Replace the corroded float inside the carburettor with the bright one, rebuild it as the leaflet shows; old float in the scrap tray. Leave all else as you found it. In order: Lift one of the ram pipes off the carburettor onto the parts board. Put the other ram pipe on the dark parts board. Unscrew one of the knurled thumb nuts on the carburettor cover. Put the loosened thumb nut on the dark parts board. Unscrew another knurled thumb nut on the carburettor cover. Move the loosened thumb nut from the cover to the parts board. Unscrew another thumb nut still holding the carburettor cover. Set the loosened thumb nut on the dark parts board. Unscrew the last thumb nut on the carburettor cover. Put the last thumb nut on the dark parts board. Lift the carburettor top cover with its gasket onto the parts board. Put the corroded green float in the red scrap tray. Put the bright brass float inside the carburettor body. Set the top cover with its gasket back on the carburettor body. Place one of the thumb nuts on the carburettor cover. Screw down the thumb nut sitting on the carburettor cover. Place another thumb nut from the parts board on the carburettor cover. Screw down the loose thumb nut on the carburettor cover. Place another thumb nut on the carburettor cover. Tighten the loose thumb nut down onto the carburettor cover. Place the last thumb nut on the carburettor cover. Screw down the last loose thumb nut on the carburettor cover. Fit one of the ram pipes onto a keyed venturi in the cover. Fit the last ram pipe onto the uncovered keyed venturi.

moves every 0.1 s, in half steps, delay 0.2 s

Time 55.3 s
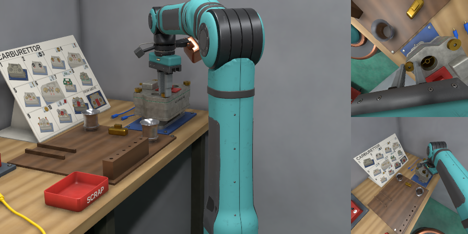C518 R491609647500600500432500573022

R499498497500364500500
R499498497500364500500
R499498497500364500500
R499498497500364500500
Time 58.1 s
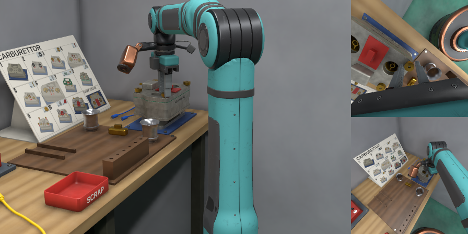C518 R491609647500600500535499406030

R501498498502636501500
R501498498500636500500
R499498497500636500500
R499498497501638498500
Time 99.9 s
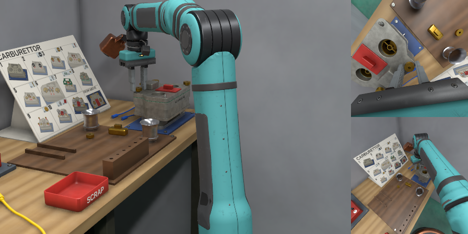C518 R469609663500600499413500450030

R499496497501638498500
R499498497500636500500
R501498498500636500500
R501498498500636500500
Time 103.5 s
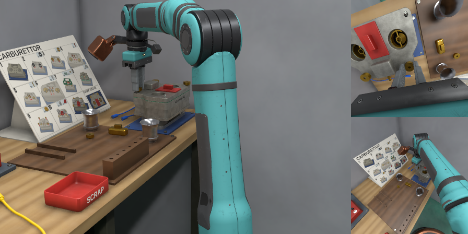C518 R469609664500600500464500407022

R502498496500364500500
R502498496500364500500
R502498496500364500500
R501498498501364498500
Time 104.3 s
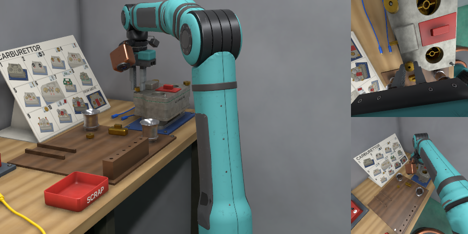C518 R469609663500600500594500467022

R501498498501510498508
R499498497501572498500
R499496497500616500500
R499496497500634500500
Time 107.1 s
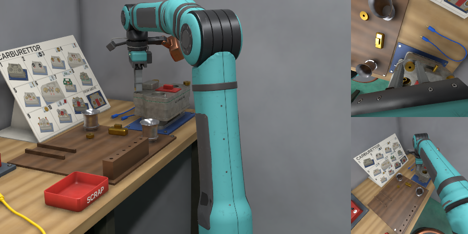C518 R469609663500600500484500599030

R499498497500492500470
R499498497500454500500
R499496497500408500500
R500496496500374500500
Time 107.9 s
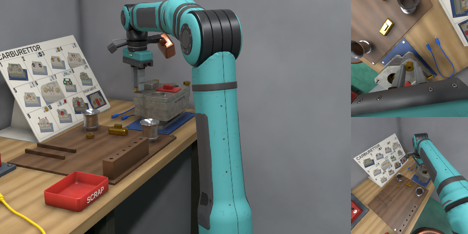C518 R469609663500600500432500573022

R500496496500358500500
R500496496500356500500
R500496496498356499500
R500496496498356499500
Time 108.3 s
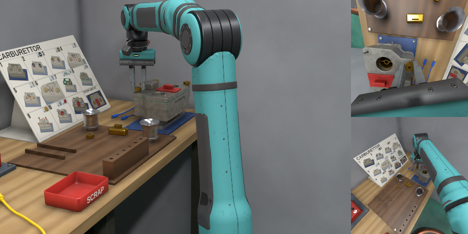C518 R469609663500600500400500498022

R500496496498358499500
R500496496500358500500
R500496496500358500500
R500496496500356500500
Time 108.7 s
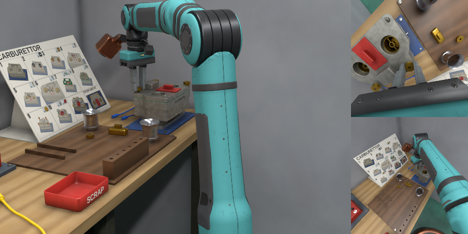C518 R469609663500600500434500425022

R500496496500356500500
R500496496500356500500
R500496496500358500500
R501498498499358497500
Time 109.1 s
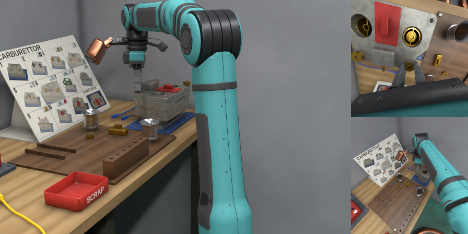C518 R469609663500600500512500401022

R501498498499366497500
R499494497499404497500
R499492497
R499492497500484500500
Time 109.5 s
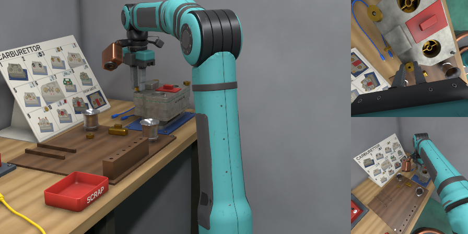C518 R469609663500600500582500442022

hold
hold
hold
R496472494
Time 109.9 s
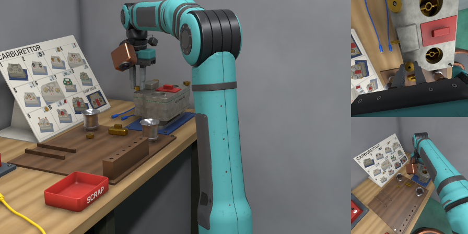C518 R469608663500600500592500462022

R484446488
R448432465
R408440443
R375462423
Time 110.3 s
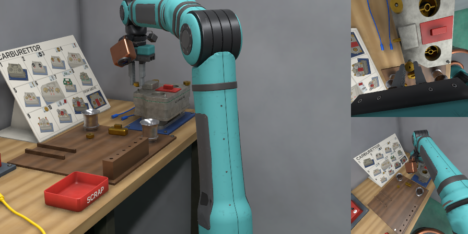C518 R468603662500600500592500462022

R360480413500502500500
R355494411499516502500
R356506411499534502500
R365536416499550502500
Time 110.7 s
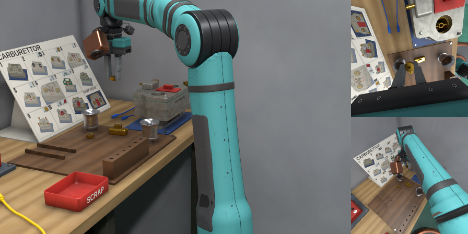C518 R448597650501600500592499461022

R379570425499560502500
R407610441499564502500
R434636458499566502500
R461642474501560503500
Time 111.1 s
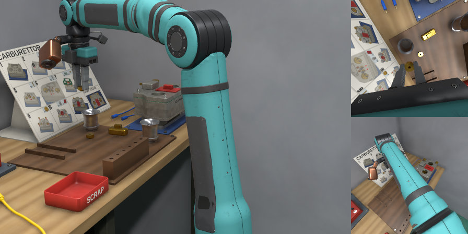C518 R425604637501600500577499436022

R478634485501554503500
R493608492501540503500
R497582496499526502500
R501550498500514500500
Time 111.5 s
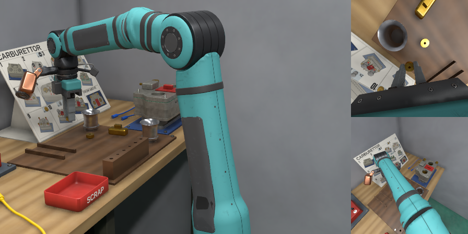C518 R418627632501600500551500414022

R503528499500506500500
R503510499
R503502499500500500516
hold
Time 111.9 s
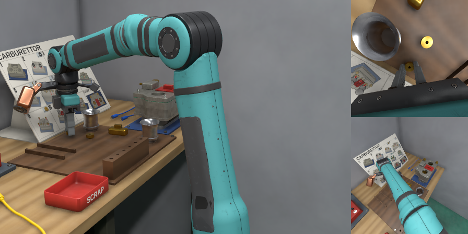C518 R418636632500600500543500410022

hold
hold
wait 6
R503472499502504501500
R504442502502508501500
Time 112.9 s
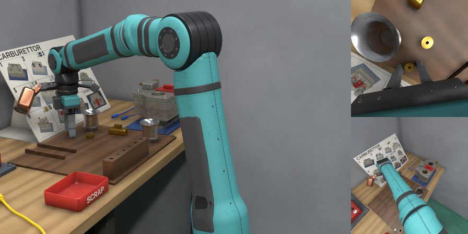C518 R418637632501600500543500410038

R507400504500522500500
R512372508500534500500
R522354518500544500500
R536348531500548500500
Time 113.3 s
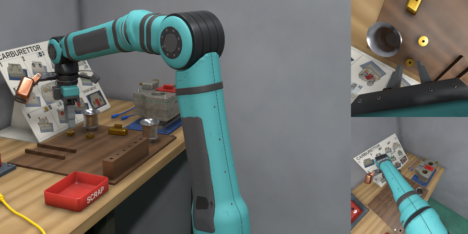C518 R418626633500600500536500407038

R559364552500550500500
R581390571500550500500
R600428591500550500500
R614460603500550500500
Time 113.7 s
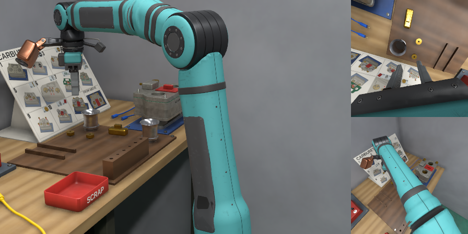C518 R424603639500600500509500400038

R620484610500550500500
R623496612501550498500
R623500612501550498500
R623500612501550498500
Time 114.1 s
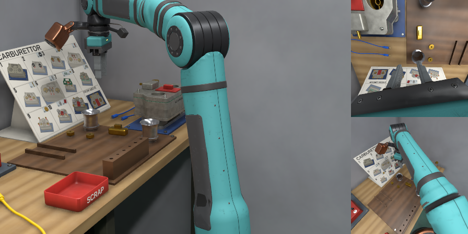C518 R443596656499600499480499402038

R623500612503550499500
R623504612503550499500
R619514607503548499500
R610528599501546498500
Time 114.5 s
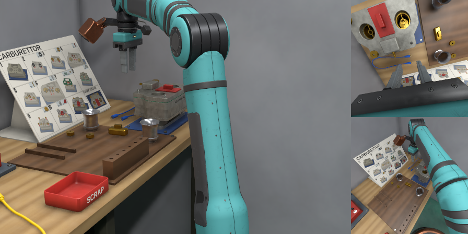C518 R463596675500600499452499412038

R582544574501538498500
R553556546501528498500
R523560520501516498500
R509554504
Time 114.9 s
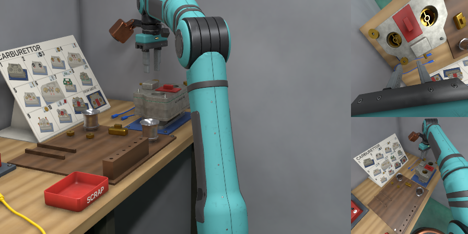C518 R480601691499600499431499427038

R503534499
R501516498
hold
hold
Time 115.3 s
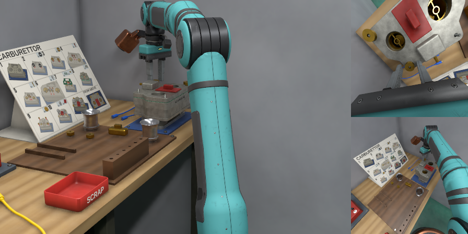C518 R482609693500600499428500431038

R499498497
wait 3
R497496496
hold
hold
R498498495500500500462
hold
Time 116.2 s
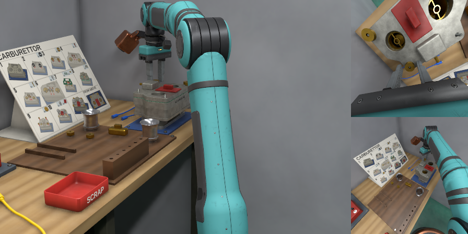C518 R482610693500600500428500431038

hold
hold
hold
hold
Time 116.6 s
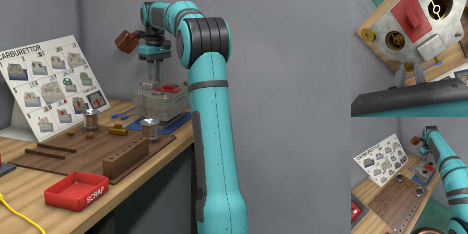C518 R482610693500600500428500431022

R499496497500456500500
R499496497500412500500
R499496497500374500500
R497496496500366500500
R497496496500364500500
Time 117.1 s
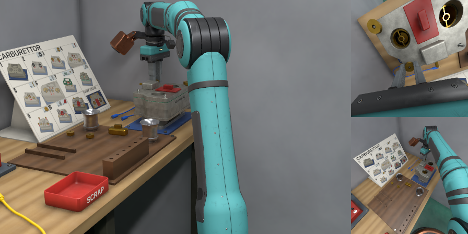C518 R482610693500600500451500413022

R498496495500366500500
R498496495500366500500
R498496495500366500500
R498496495500364500500
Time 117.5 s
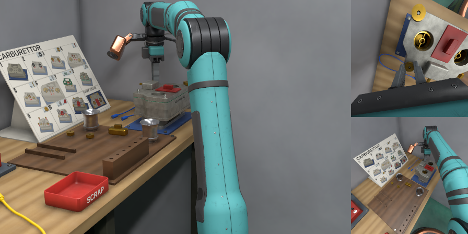C518 R482610693500600500528500404022

R498496495500364500500
R498496495500364500500
R498496495500372500500
R498496495500410500500
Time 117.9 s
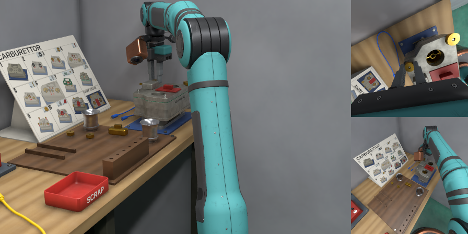C518 R482610693500600500588500453022

R498496495500460500510
R498496495500528500508
R500496496500582500500
R501498498500618500500
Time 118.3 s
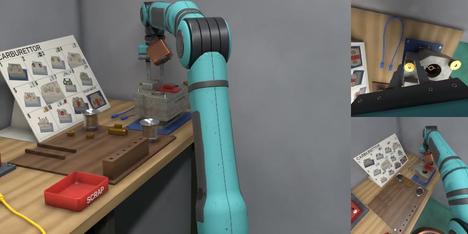C518 R482609693500600500600500499032

R501498498500632500500
R501498498500634500500
R499498497500634500500
R499498497502634501500
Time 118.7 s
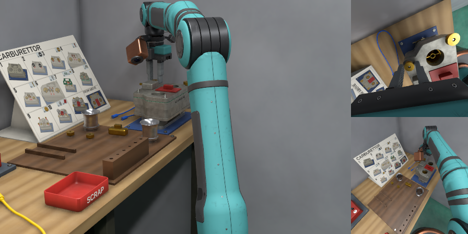C518 R482609692501600500578500438030

R499496497502634501500
R499496497502632501500
R499496497502632501500
R499498497502632501500
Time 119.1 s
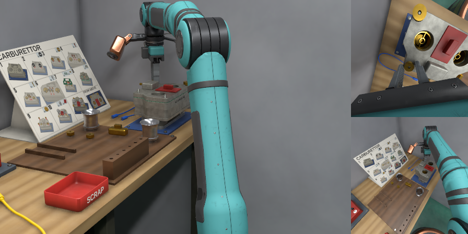C518 R482610693501600500511500401030

R499496497502626501500
R500496496502590501500
R501496498500540500470
R499498497500472500500
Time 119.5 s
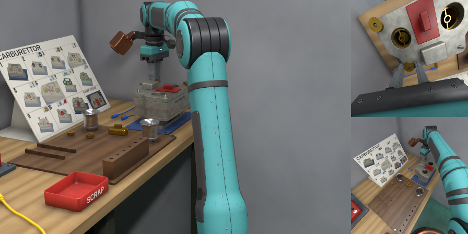C518 R482609693500600500440500420030

R499498497500416500500
R499498497500380500500
R499498497500368500500
R497498496500366500500
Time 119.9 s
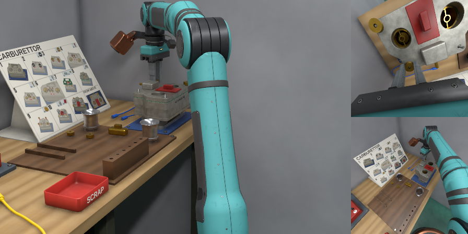C518 R482609693500600500453500412022

R497498496500368500500
R498498495500366500500
R498498495500366500500
R498498495500366500500
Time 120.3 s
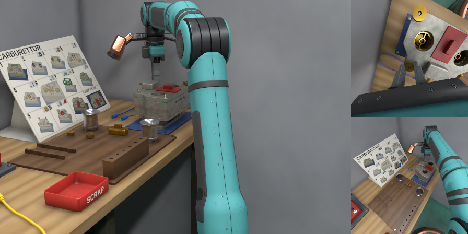C518 R482609693500600500530500404022

R498498495500368500500
R498498495498368499500
R498498495498374499500
R498498495498410499500
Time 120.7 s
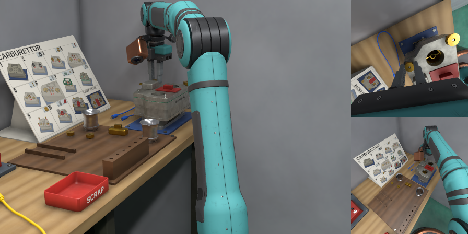C518 R482609693500600501589500453022

R498498495498460499510
R498498495498528499508
R500498496500584500500
R501496498500618500500
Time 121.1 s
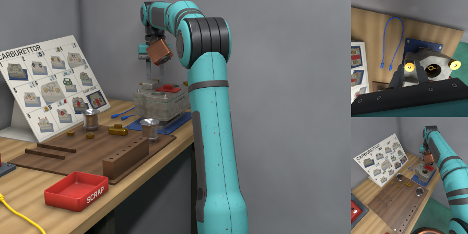C518 R482609693500600500600500499032

R501496498500632500500
R499496497500634500500
R499498497500634500500
R499496497502632501500
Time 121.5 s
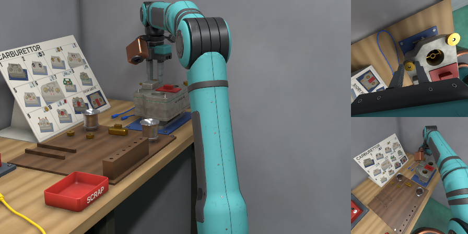C518 R482609693500600500578500438030

R501496498502632501500
R501496498502632501500
R500498496502634501500
R499498497502634501500
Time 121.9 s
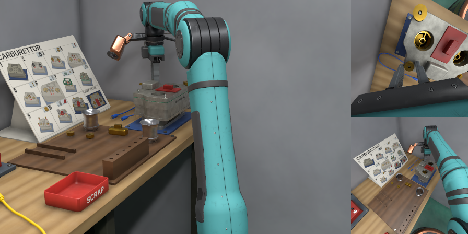C518 R482609693500600500512500401030

R500496496500626500500
R499496497500590500500
hold
hold
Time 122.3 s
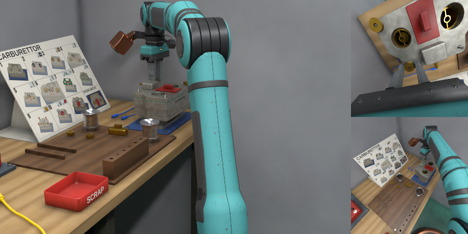C518 R482609693500600500439500420030

hold
hold
R499498497502456501470
R499498497500412500500
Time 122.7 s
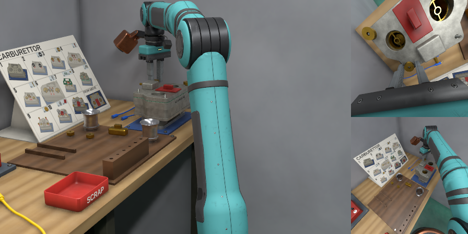C518 R482609693500600500430500428030

R500496496500378500500
R500496496500368500500
R500496496500366500500
R500496496500366500500
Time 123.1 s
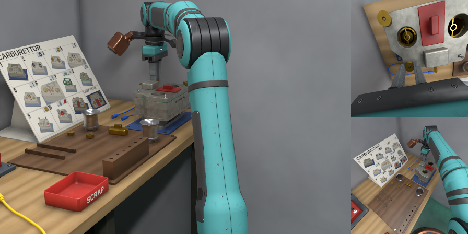C518 R482609693500600500471500404022

R500496496500366500500
R500496496500368500500
R500496496500368500500
R500496496500368500500
